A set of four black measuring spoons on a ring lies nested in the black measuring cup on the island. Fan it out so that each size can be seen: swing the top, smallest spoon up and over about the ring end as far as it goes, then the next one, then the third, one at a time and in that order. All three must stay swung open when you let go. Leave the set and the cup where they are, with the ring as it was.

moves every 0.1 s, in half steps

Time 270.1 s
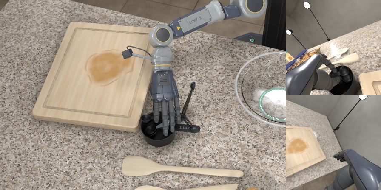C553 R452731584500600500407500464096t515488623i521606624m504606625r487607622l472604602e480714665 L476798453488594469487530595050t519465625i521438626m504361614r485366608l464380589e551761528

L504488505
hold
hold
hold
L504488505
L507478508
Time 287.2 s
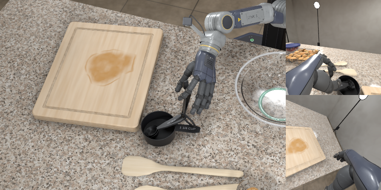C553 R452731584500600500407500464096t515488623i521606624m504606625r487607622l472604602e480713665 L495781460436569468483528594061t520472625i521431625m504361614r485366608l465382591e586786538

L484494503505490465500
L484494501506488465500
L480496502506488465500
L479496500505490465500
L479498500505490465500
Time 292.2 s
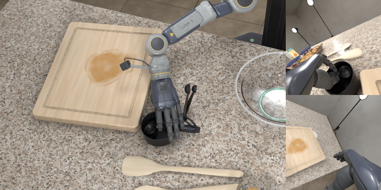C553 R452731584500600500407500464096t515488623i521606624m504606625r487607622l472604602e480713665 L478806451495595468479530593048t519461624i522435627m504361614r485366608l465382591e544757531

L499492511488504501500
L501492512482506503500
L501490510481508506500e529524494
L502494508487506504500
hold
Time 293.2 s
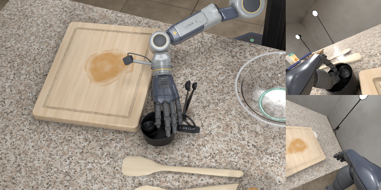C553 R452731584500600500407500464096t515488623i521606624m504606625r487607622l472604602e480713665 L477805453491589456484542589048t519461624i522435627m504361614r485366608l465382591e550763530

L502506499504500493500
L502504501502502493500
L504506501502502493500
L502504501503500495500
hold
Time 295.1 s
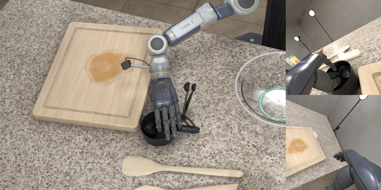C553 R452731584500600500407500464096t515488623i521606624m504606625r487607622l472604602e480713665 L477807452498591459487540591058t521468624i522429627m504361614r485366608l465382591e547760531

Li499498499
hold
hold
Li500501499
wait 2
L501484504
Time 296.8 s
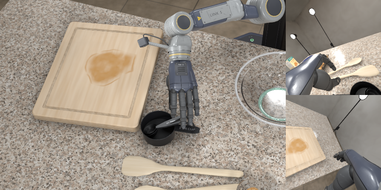C553 R452731584500600500407500464096t515488623i521606624m504606625r487607622l472604602e480713665 L491777443484592464488535593056t520466625i521429625m504361614r485366608l465382591e563760521

L565468473510512528500
L567488479509514531500
L565508486509514531500
L556538498507510525500
L544560508505506517500
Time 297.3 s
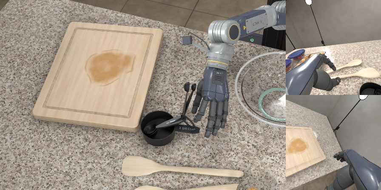C553 R452731584500600500407500464096t515488623i521606624m504606625r487607622l472604602e480714665 L506780440458587474491524597056t520466625i521429625m504361614r485366608l465382591e582772523

L525568514502504508500e530540531
L511564516e517528524
L503556518500500500500
L500548515
L497538511
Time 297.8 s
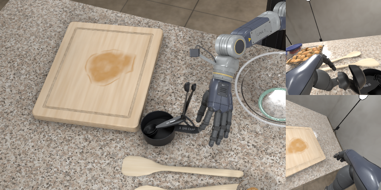C553 R452731584500600500407500464096t515488623i521606624m504606625r487607622l472604602e480714665 L508796443455586475491523597056t520466625i521429625m504361614r485366608l465382591e587780531

L497526511
L500512508
L501502504
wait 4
L501498502
hold
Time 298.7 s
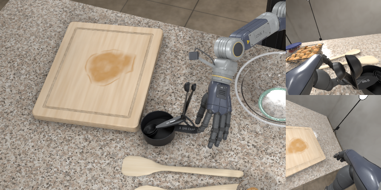C553 R452731584500600500407500464096t515488623i521606624m504606625r487607622l472604602e480714665 L507799444455586475491523597056t520466625i521429625m504361614r485366608l465382591e586782532

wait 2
L498496499
L495496497
L494498495
L494498495
L495496497
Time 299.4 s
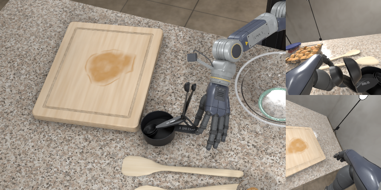C553 R452731584500600500407500464096t515488623i521606624m504606625r487607622l472604602e480714665 L506799442456586475491523597056t520466625i521429625m504361614r485366608l465382591e585781531

L498496499
L500498500
hold
hold
L500498500
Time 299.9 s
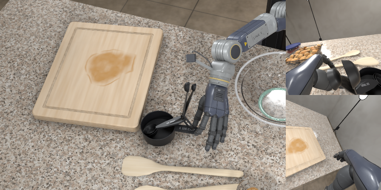C553 R452731584500600500407500464096t515488623i521606624m504606625r487607622l472604602e480714665 L505799441455586475491523597056t520466625i521429625m504361614r485366608l465382591e585780531

L499498498
L497498497
L498496499
L498496501
hold
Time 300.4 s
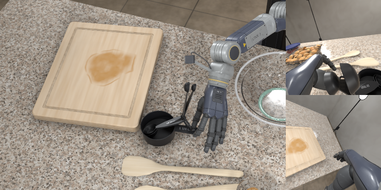C553 R452731584500600500407500464096t515488623i521606624m504606625r487607622l472604602e480714665 L504799440455586475491523597056t520466625i521429625m504361614r485366608l465382591e584779530

hold
L504484501
L508470498
L508456493
L506446492e500476477
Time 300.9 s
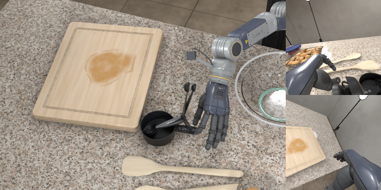C553 R452731584500600500407500464096t515488623i521606624m504606625r487607622l472604602e480714665 L505792439455586475491523597056t520466625i521429625m504361614r485366608l465382591e584778528

L500432492499500498500
L491426492499500496500
L468426497499498488500
L447434505496498480500
L428462519494498473500
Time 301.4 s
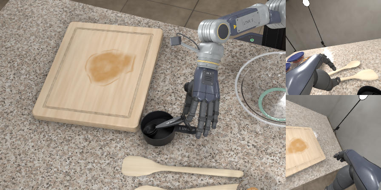C553 R452731584500600500407500464096t515488623i521606624m504606625r487607622l472604602e480714665 L497775438466590473493526596056t520466625i521429625m504361614r485366608l465382591e576766520

L422496531493496469500
L424522541494496473500e426462505
L435542542496498478500
L449556540496498487500
L459564539498498494500
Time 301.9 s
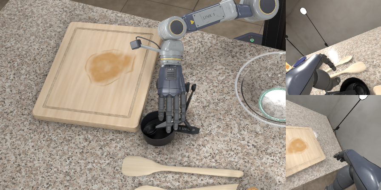C553 R452731584500600500407500464096t515488623i521606624m504606625r487607622l472604602e480714665 L480785447486594469496531595056t520466625i521429625m504361614r485366608l465382591e558758522

L472568533499500498500
L484564525
L497556518
L503546512
L510536505
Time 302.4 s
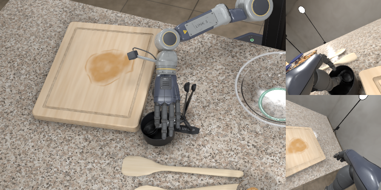C553 R452731584500600500407500464096t515488623i521606624m504606625r487607622l472604602e480714665 L477801452486594469497531595056t520466625i521429625m504361614r485366608l465382591e556764527

L511524501
L508512500
hold
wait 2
Lt500505500i500504500
hold
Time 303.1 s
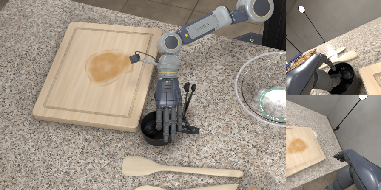C553 R452731584500600500407500464096t515488623i521606624m504606625r487607622l472604602e480714665 L478804451486594469497531595056t520467625i521429625m504361614r485366608l465382591e557765527

hold
hold
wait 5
L502502501
L502508499
L502512499
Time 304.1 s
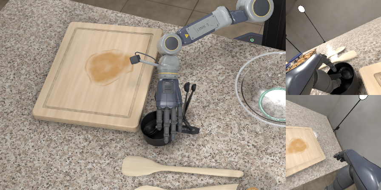C553 R452731584500600500407500464096t515488623i521606624m504606625r487607622l472604602e480714665 L478805451486594469496531595059t520471625i521433625m504361614r485366608l465382591e556765527

L502510499499498498500
L502506501
hold
hold
L502498506
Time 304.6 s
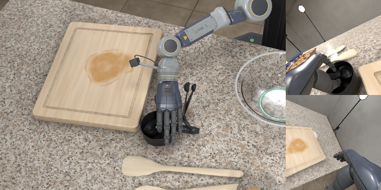C553 R452731584500600500407500464096t515488623i521606624m504606625r487607622l472604602e480714665 L478807451487594469496531595059t520471625i521433625m504361614r485366608l465382591e555765528

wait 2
L501496504
hold
L501496504
Lt500493500i500504500
hold
Lt500493500
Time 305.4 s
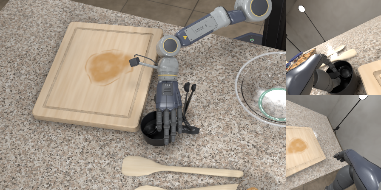C553 R452731584500600500407500464096t515488623i521606624m504606625r487607622l472604602e480714665 L478807451487594469496531595053t520466625i521436625m504361614r485366608l465382591e555765528

Lt500495500i500504500
Lt500492499
Lt500489497i501504500
Lt500488497i501504500
hold
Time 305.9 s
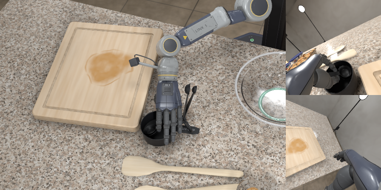C553 R452731584500600500407500464096t515488623i521606624m504606625r487607622l472604602e480714665 L478807451487594469496531595048t520461625i522434627m504361614r485366608l465382591e555765528

Lt501492498
Lt501497499
hold
hold
hold
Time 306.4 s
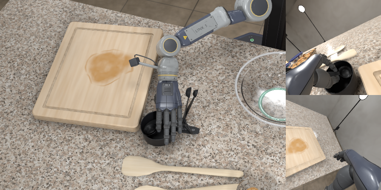C553 R452731584500600500407500464096t515488623i521606624m504606625r487607622l472604602e480714665 L478807451487594469496531595048t519461625i523434627m504361614r485366608l465382591e555765528

L499494504
L498488507500498500500
L498484509499496498500
L496484509
L497484511497496497500
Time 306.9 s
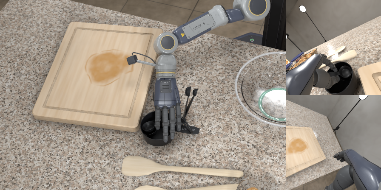C553 R452731584500600500407500464096t515488623i521606624m504606625r487607622l472604602e480714665 L477805452488594468494531595048t519461625i522435627m504361614r485366608l465382591e554764528

L497482511495494497500
L499480511497494497500
L501482510497496497500
L500484508
L502488508499498498500
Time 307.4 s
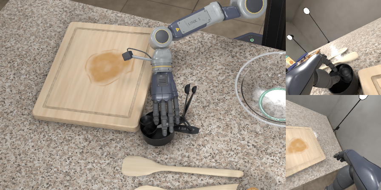C553 R452731584500600500407500464096t515488623i521606624m504606625r487607622l472604602e480714665 L476801454492593465492534594048t520461625i522435627m504361614r485366608l465382591e551762529

hold
L501496504
hold
hold
L504490505499500498500
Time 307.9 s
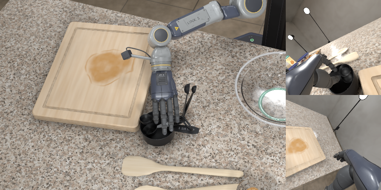C553 R452731584500600500407500464096t515488623i521606624m504606625r487607622l472604602e480714665 L476800454493594465491534594048t520461625i522435627m504361614r485366608l465382591e551762529

L502484508
L502478508497498497500
L505476509496496495500e493484496
L505474511496496495500
L507474510496496495500
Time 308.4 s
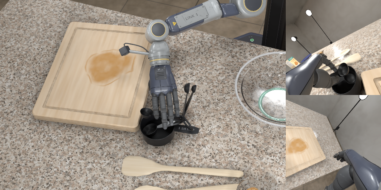C553 R452731584500600500407500464096t515488623i521606624m504606625r487607622l472604602e480714665 L477796455497593463490536593048t520461625i522435627m504361614r485366608l465382591e551760528

L509476510496498495500
L509480510
L510486507499498496500
L508488506
hold
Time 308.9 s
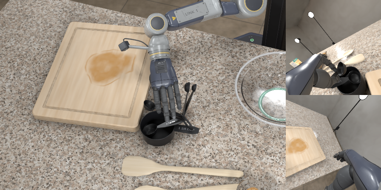C553 R452731584500600500407500464096t515488623i521606624m504606625r487607622l472604602e480714665 L479791457501592461490538592048t520461625i522435627m504361614r485366608l465382591e551760527

L503496503
hold
hold
L507492504499500498500
L510486505501500498500
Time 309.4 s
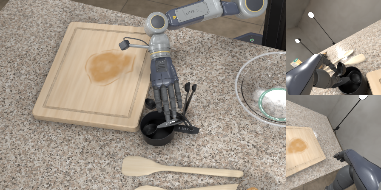C553 R452731584500600500407500464096t515488623i521606624m504606625r487607622l472604602e480714665 L479789457502592461490539592048t520461625i522435627m504361614r485366608l465382591e551760527

L512482505
L512482505501498498500
L512484507
L510486507499500498500
hold
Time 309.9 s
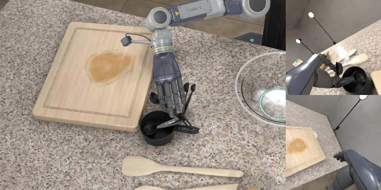C553 R452731584500600500407500464096t515488623i521606624m504606625r487607622l472604602e480714665 L482786458504593462491538592048t520461625i522435627m504361614r485366608l465382591e553760526

hold
hold
L509494504499502511500
L518490505500506523500
L526488503500508529500
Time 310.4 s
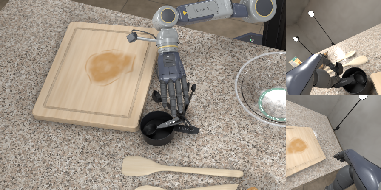C553 R452731584500600500407500464096t515488623i521606624m504606625r487607622l472604602e480714665 L484785458493592462489537592048t520461625i522435627m504361614r485366608l465382591e558763525

L526488505499510532500
L526490505499510534500
L526492505501508531500
L522494504501508527500
L518494503500506521500
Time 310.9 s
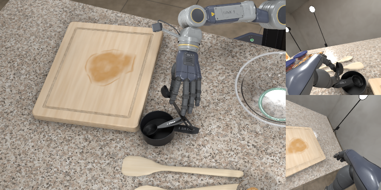C553 R452731584500600500407500464096t515488623i521606624m504606625r487607622l472604602e480714665 L489783459464586464487533593048t520461625i522435627m504361614r485366608l465382591e574775527

L511496503499504513500
hold
hold
hold
hold
L509496502500502508500e515504502
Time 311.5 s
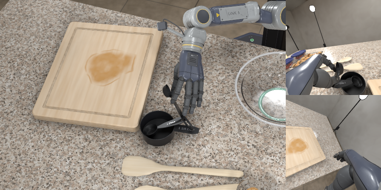C553 R452731584500600500407500464096t515488623i521606624m504606625r487607622l472604602e480714665 L490783459461585465487533594048t520461625i522435627m504361614r485366608l465382591e576777529

L517496501501504518500e530516510
L521498502501506525500e535524519
L521498502501508527500
L521500502501508525500
L520500503498508523500
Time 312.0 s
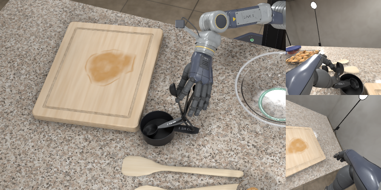C553 R452731584500600500407500464096t515488623i521606624m504606625r487607622l472604602e480714665 L494783459442575469486529595048t520461625i522435627m504361614r485366608l465382591e585783534

L517500501500506521500
L515500502501504518500
L509498502499502511500
hold
hold
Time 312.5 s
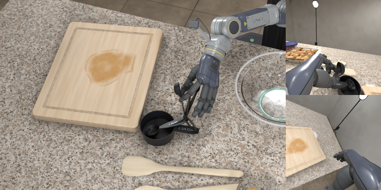C553 R452731584500600500407500464096t515488623i521606624m504606625r487607622l472604602e480714665 L496782459432567470486528595048t520461625i522435627m504361614r485366608l465382591e590787539

hold
L501498504501502502500
L499498504501502504500
L499498504499502504500
L499498502499504504500
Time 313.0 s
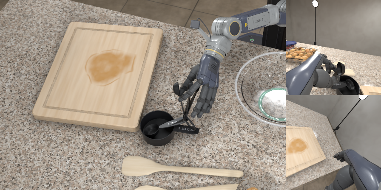C553 R452731584500600500407500464096t515488623i521606624m504606625r487607622l472604602e480714665 L496782459429565472487527595048t520461625i522435627m504361614r485366608l465382591e590787539

L499500502499504504500
L499500502499502504500
L499498504501502504500
L499498504501502504500
hold
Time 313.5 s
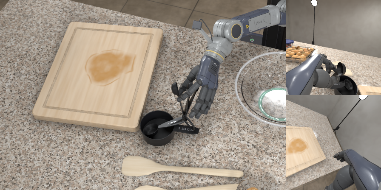C553 R452731584500600500407500464096t515488623i521606624m504606625r487607622l472604602e480714665 L495783459427563474488526596048t520461625i522435627m504361614r485366608l465382591e590788540

hold
hold
L499496502500498492500
L497494503499496484500
L495494504500494479500
L493494504500494479500
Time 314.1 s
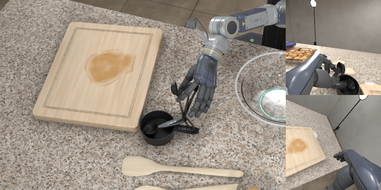C553 R452731584500600500407500464096t515488623i521606624m504606625r487607622l472604602e480714665 L494783459434570472488527595048t520461625i522435627m504361614r485366608l465382591e588785537

L492494502501496483500
L492496502500496485500e485480475
L492496502501498487500
L493496504502498491500
L495496504500498494500
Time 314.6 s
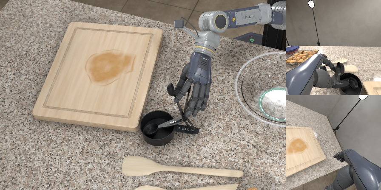C553 R452731584500600500407500464096t515488623i521606624m504606625r487607622l472604602e480714665 L492782459445578471489528595048t520461625i522435627m504361614r485366608l465382591e584781532

L494496502500500494500
hold
hold
hold
L503498503499500502500
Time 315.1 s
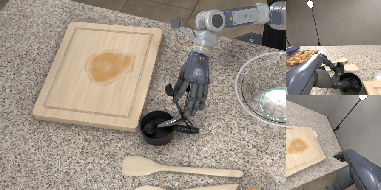C553 R452731584500600500407500464096t515488623i521606624m504606625r487607622l472604602e480714665 L492782459447580471489528595048t520461625i522435627m504361614r485366608l465382591e583780530

L505498503499500504500
L505498503500500506500
L505498503500500506500
L505498503500500506500
L507498502500500506500
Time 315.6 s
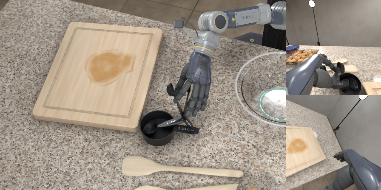C553 R452731584500600500407500464096t515488623i521606624m504606625r487607622l472604602e480714665 L492782459443577471488527595048t520461625i522435627m504361614r485366608l465382591e584782532

L505498503500500506500
L505498503500502506500
L507498502499502504500
L507498502497500505500
L505498503498500507500
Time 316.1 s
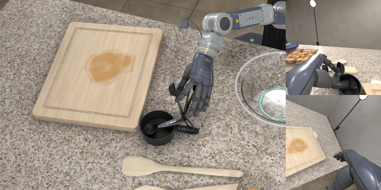C553 R452731584500600500407500464096t515488623i521606624m504606625r487607622l472604602e480714665 L493782459439573471487528595048t520461625i522435627m504361614r485366608l465382591e586783534

L505498503500502506500
L505498503500502506500
L505498503500500506500
L505498503500500506500
L507498502500502506500
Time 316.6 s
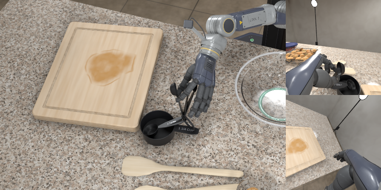C553 R452731584500600500407500464096t515488623i521606624m504606625r487607622l472604602e480714665 L494782459434570471486527595048t520461625i522435627m504361614r485366608l465382591e588785536

L507498502500502506500
L505498503
L505498503499500504500
L505498503500502506500
L505498503500502506500
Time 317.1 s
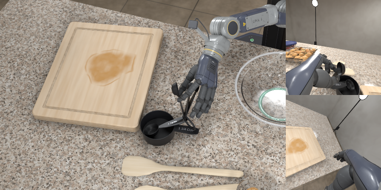C553 R452731584500600500407500464096t515488623i521606624m504606625r487607622l472604602e480714665 L495782459430566472486526596048t520461625i522435627m504361614r485366608l465382591e589787538

L507498502500500506500
L505498503500500506500
L505498503499502504500
L505498503499502504500
hold
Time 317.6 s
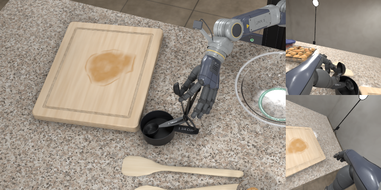C553 R452731584500600500407500464096t515488623i521606624m504606625r487607622l472604602e480714665 L496782459427563473486526596048t520461625i522435627m504361614r485366608l465382591e590788540

hold
hold
L497498503501496489500
L493496504500494479500
L491494505499492475500e480474466
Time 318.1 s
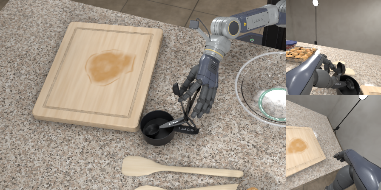C553 R452731584500600500407500464096t515488623i521606624m504606625r487607622l472604602e480714665 L496783459432568471486526595048t520461625i522435627m504361614r485366608l465382591e589786538

L490494503500492473500e477472465
L488494503500494473500e470472467
L488496503501494475500e467472472
L488496503501492475500e465470473
L487496504500492473500
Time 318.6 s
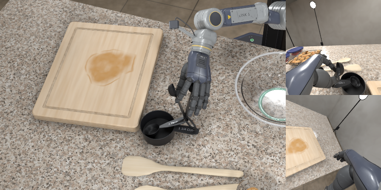C553 R452731584500600500407500464096t515488623i521606624m504606625r487607622l472604602e480714665 L493783459453582468486529595048t520461625i522435627m504361614r485366608l465382591e581779530

L487496504500494473500
L487496504499494475500
L487496504499494475500
L487498504500494477500
L488498503501494481500
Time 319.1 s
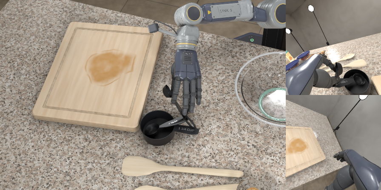C553 R452731584500600500407500464096t515488623i521606624m504606625r487607622l472604602e480714665 L490783459476591466488532594048t520461625i522435627m504361614r485366608l465382591e571771525

L491500505501496487500
L495498504500498494500
hold
hold
hold
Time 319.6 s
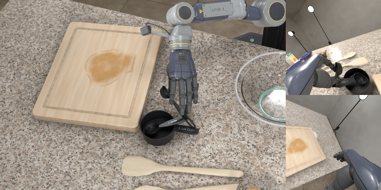C553 R452731584500600500407500464096t515488623i521606624m504606625r487607622l472604602e480714665 L489783459483592466488533594048t520461625i522435627m504361614r485366608l465382591e567768524

L505498503499502504500
L507498504499504511500
L509496504498504513500
L509496504498504513500
L509496502499504513500
